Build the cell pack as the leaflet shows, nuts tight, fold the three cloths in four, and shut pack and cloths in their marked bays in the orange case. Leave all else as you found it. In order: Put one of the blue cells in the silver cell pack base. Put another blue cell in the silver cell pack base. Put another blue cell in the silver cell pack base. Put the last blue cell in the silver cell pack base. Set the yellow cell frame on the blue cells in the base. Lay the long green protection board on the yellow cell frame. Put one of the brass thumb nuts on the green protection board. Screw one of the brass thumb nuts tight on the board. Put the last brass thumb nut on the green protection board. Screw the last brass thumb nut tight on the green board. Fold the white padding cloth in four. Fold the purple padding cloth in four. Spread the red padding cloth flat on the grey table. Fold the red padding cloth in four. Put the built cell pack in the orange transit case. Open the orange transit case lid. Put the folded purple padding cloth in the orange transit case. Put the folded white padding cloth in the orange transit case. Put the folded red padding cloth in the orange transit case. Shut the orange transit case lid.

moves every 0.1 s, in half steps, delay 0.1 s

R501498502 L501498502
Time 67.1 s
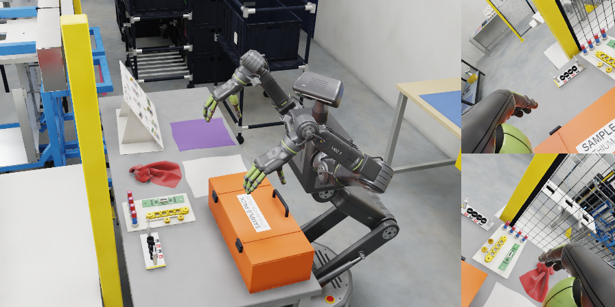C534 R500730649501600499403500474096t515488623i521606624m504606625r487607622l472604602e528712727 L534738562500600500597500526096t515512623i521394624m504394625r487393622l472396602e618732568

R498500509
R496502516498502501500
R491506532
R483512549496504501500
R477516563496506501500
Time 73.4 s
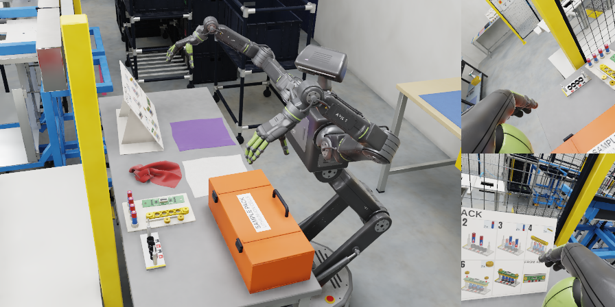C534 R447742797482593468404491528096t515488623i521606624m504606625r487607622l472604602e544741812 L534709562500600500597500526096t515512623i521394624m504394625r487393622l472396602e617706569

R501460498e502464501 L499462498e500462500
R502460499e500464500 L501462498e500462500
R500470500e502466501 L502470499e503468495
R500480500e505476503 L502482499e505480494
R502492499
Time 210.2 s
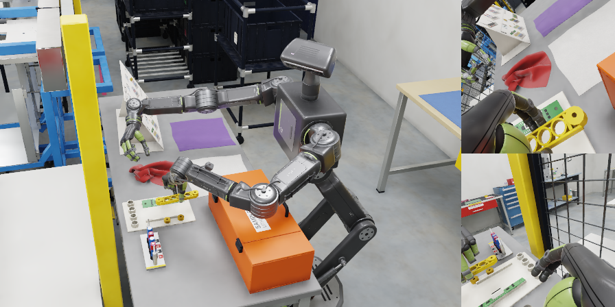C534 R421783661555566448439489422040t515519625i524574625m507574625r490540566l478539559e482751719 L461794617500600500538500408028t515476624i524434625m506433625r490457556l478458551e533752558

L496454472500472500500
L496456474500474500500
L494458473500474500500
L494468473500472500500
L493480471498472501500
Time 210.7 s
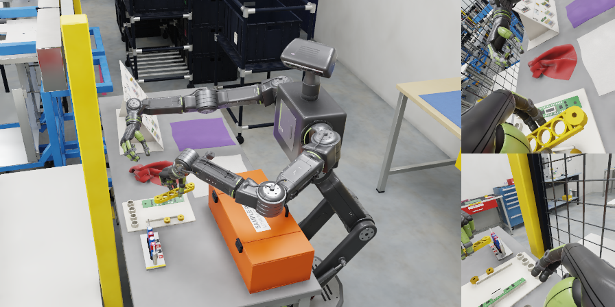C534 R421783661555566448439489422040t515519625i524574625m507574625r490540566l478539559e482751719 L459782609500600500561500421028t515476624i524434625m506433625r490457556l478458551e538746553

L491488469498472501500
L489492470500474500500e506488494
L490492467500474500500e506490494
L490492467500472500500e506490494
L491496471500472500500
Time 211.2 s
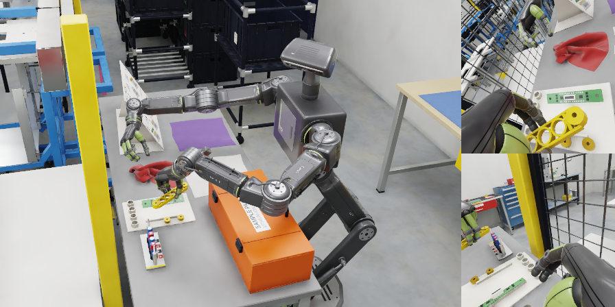C534 R421783661555566448439488421040t515519625i524574625m507574625r490540566l478539559e482751719 L456779601500600500580500440028t515476624i524434625m506433625r490457556l478458551e541742550

L489492470499472502500
L489492470498472501500
L489494470500472500500
L489494470500474500500
L491492469500474500500
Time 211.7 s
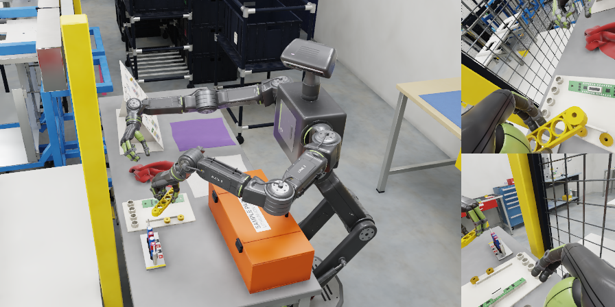C534 R421783661555566448439489422040t515519625i524574625m507574625r490540566l478539559e482751719 L452778592500600500593500464028t515476624i524434625m506433625r490457556l478458551e542740549

L491492469498472501500
L491494469498472501500
L489494470500472500500
L489494470500472500500
L491492469498474501500
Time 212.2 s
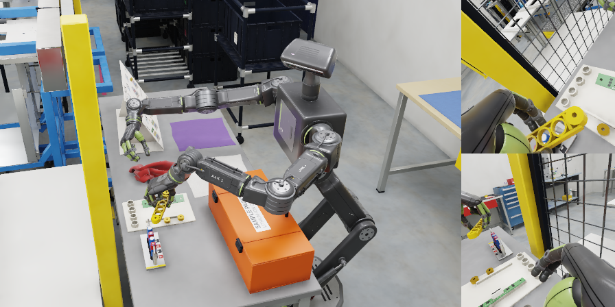C534 R421783661555566448439489422040t515519625i524574625m507574625r490540566l478539559e482751719 L449777583500600500599500489028t515476624i524434625m506433625r490457556l478458551e543739549

L491494469498474501500
L489496470500472500500e488490508
L487502471500472500500
L482512470498474501500
L481522470500476500500
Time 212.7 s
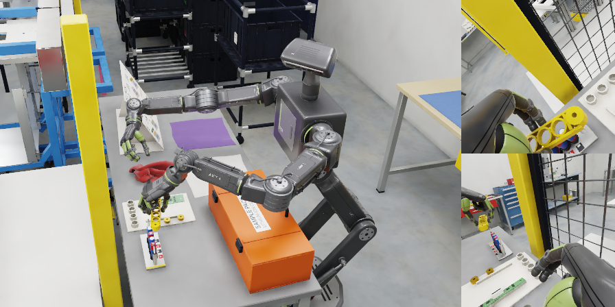C534 R421783661555566448439489422040t515519625i524574625m507574625r490540566l478539559e482751719 L445776574500600500599500516028t515476624i524434625m506433625r490457556l478458551e541737550

L485518479500482500500
L490512488498490501500
L496504495498496501500i500505499m500505498
hold
hold
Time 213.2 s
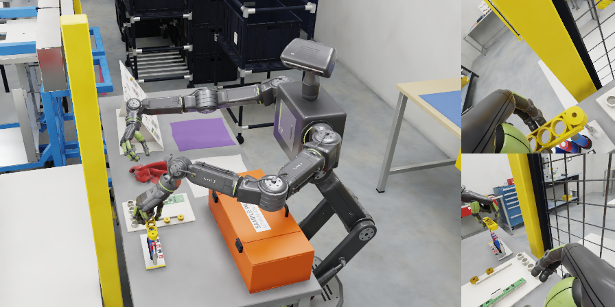C534 R421783661555566448439489421040t515519625i524574625m507574625r490540566l478539559e482751719 L441781569500600500595500530028t515476624i524433625m506433625r490457556l478458551e538739552

hold
L502498501
hold
L503500503
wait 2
L502502501
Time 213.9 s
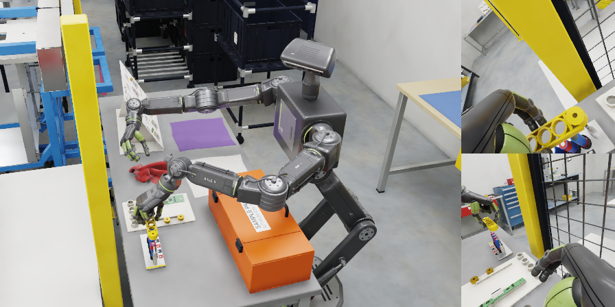C534 R421783661555566448439489422040t515519625i524574625m507574625r490540566l478539559e482751719 L441781569500600499596500530028t515476624i524433625m507433625r490457556l478458551e538739552

L502508501501498502500
L502516499
L502518499
L502520501
L502520501
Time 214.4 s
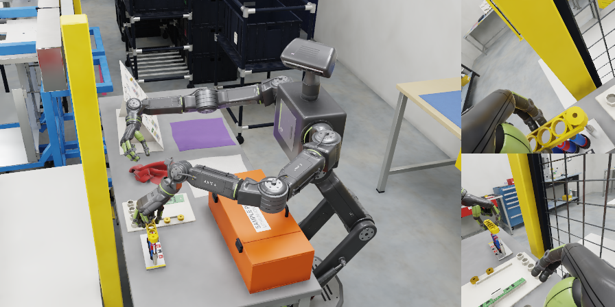C534 R421783661555566448439489422040t515519625i524574625m507574625r490540566l478539559e482751719 L441785569499600500595501530028t515476624i524433625m507433625r490457556l478458551e538741552

L502516501
L502510501
L502506501
hold
hold
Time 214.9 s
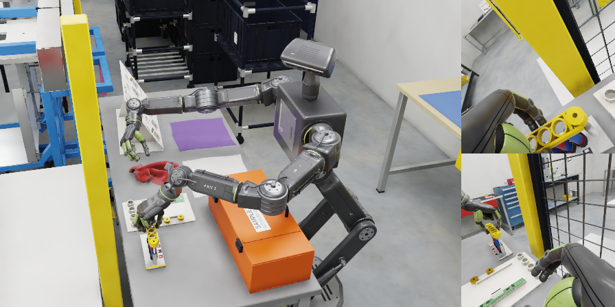C534 R421783661555566448439489421040t515519625i524574625m507574625r490540566l478539559e482751719 L441789569499600500595501530028t515476624i524433625m507433625r490457556l478458551e539743552

hold
L501498502498498501500
L501500502
L501502504
L502502501
L502502501
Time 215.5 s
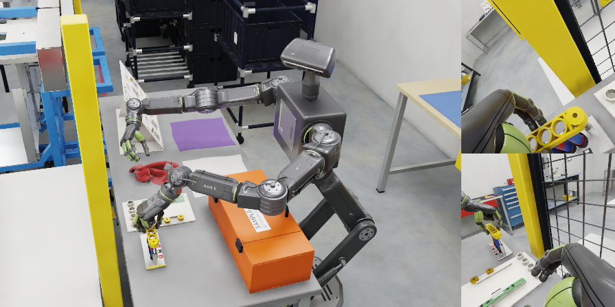C534 R421783661555566448439489422040t515519625i524574625m507574625r490540566l478539559e482751719 L441790569499600499595501531028t515476624i524433625m507433625r490457556l478458551e538743552

L502504501
L502504501
L502504501
L502504501
L502504501
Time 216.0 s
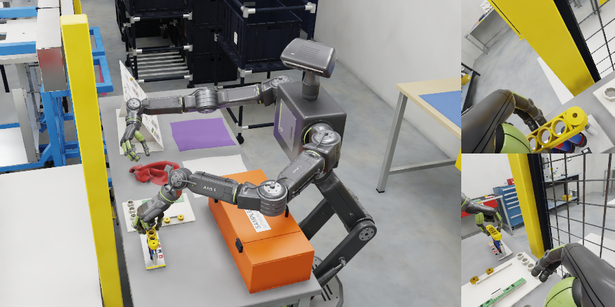C534 R421783661555566448439489422040t515519625i524574625m507574625r490540566l478539559e482751719 L441791569499600499595501531028t515476624i524433625m507433625r490457556l478458551e538744552

L501502502
L501502502
L502504501
L502504501
L502504501
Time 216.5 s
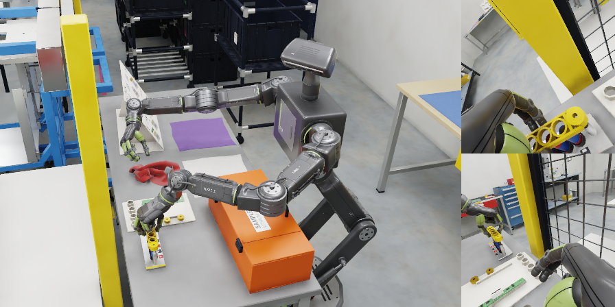C534 R421783661555566448439489421040t515519625i524574625m507574625r490540566l478539559e482751719 L441793569499600499595501531028t515476624i524434625m507433625r490457556l478458551e538745552

L502504501
L502504501
L502502501
L502502501
L502504501
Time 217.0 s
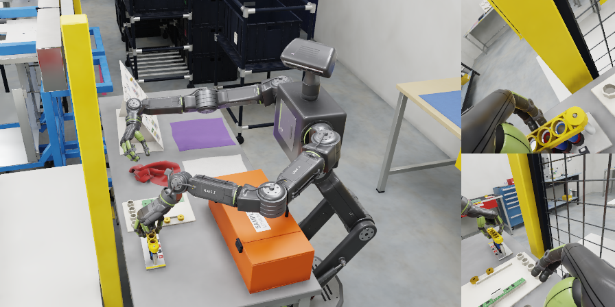C534 R421783661555566448439489422040t515519625i524574625m507574625r490540566l478539559e482751719 L441795569499600499595501531028t515476624i524434625m507433625r490457556l478458551e538746552

L502504501
L502502499e493498504
L502502499e493498504
L501502502e497500503
L502504501
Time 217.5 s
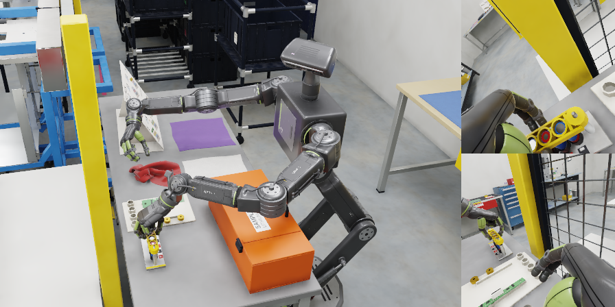C534 R421783661555566448439489422040t515519625i524574625m507574625r490540566l478539559e482751719 L441796569499600499595501531028t515476624i524434625m507433625r490457556l478458551e538746553

L502502501
L502502501
hold
hold
hold
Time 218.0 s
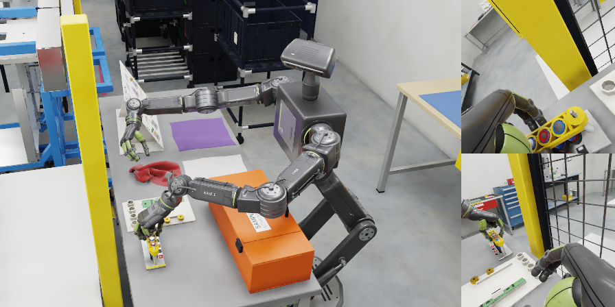C534 R421783661555566448439489421040t515519625i524574625m507574625r490540566l478539559e482751719 L441798569499600499595501531028t515476624i524434625m507433625r490457556l478458551e538746553

hold
hold
hold
L502500501t502488497m499505498
hold
L502502501
hold
L502498501
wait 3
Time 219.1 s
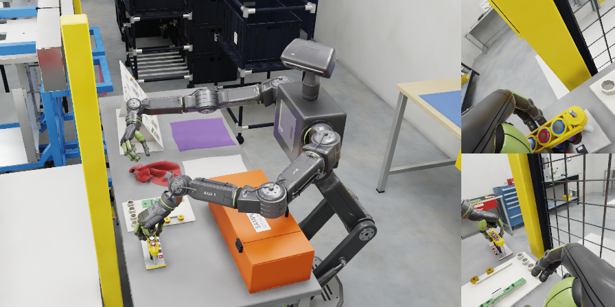C534 R421783661555566448439489422040t515519625i524574625m507574625r490540566l478539559e482751719 L441798569499600499595501531027t515476624i524433625m506433625r490457556l478458551e538746553

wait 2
Lt502490498i499504499m500504499
Lt501495500i500502500m500502500
Lt500501500i500499500m500499500
Lt500503500i500497500m500498500
Lt500504500i500496500m500496500
Lt500507500i500492500m500493500r500501502l500501501
Lt500504500r500502506l501502505
L501496502r500501505l500501504
Lr500501503l501502504
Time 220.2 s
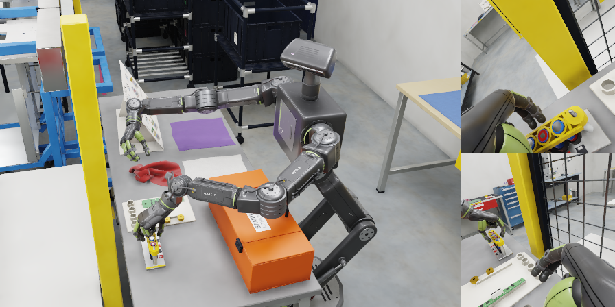C534 R421783661555566448439489421040t515519625i524574625m507574625r490540566l478539559e482751719 L441798569499600499595501531042t515482624i524425625m506425625r490458558l478460552e538746553

Lr500500502l501501504
Li499500500r500500502l501501504
Lr500500502l500499503
Lr500500502l500500501
Lr500500502l500500501
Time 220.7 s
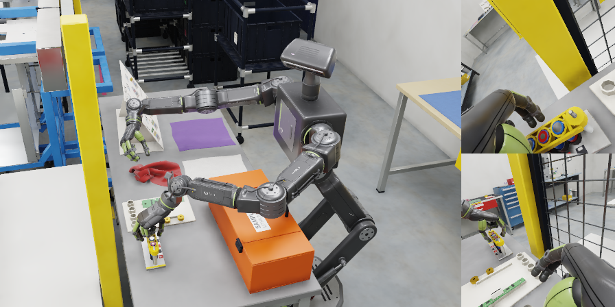C534 R421783661555566448439489422040t515519625i524574625m507574625r490540566l478539559e482751719 L440798569499600499595501531043t515483624i523424625m506424625r490459563l479461559e538746553

L502488501
L502474501
L502452501r500501501
L503436503500502500500
L503436510501508502500
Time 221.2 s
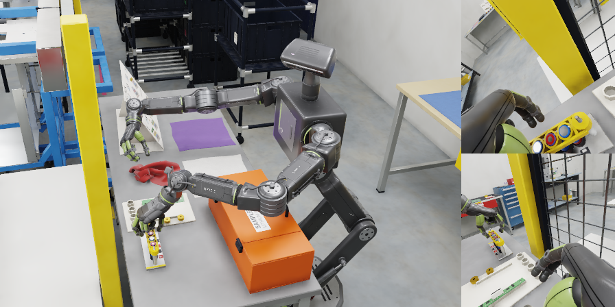C534 R421783661555566448439489421040t515519625i524574625m507574625r490540566l478539559e482751719 L441791569499600499595502531043t515483624i523424625m506424625r490459565l478461560e538744552

L504452520501516504500
L506470527499524504500
L505482532500528506500
L507490536502530506500
L509492537502530506500
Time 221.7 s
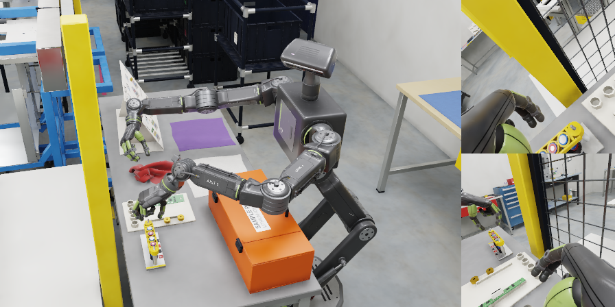C534 R421783661555566448439489422040t515519625i524574625m507574625r490540566l478539559e482751719 L441782575494600500599506512043t515483624i523424625m506424625r490460566l478461560e540741551

L507492536502530506500e507498496
L507490536502530506500e502498499
Re500496494 L507490536500530506500
L507492536500530506500
L509494535502530506500
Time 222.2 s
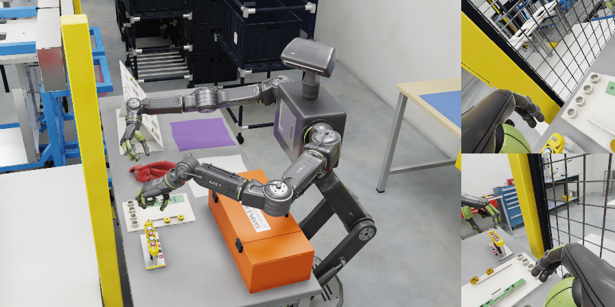C534 R421783661555566448439489421040t515519625i524574625m507574625r490540566l478539559e482751718 L443780585490599502598511482043t515483624i523424625m506424625r490460566l478461560e542742550

L507488536502530508500
L509490535502530506500
L507492536502530506500i500501500
L506498534502530506500
L507506536504530507500t500498500i500502500m500501500
